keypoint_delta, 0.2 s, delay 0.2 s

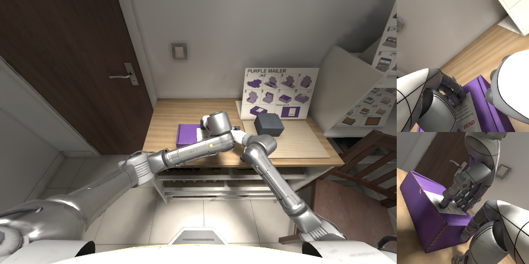R 130 612 455, -27 91 33, -58 -42 69, 15, tips 15 29 134, 16 72 135, 7 47 80, -11 43 71. L 52 572 471, -10 99 3, 16 5 -99, 61, tips 13 -15 134, 25 -95 135, 7 -88 135, -11 -88 131. Base. Head 0 50. Camera 1472, 0 77 64, 100 0 0

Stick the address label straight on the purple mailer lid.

R501499500503502497498498504t500500500i500501501m500500500r500500500 L505503499501499494501500503t500503500i501507501m500498500r500498500 B500500500 E501500
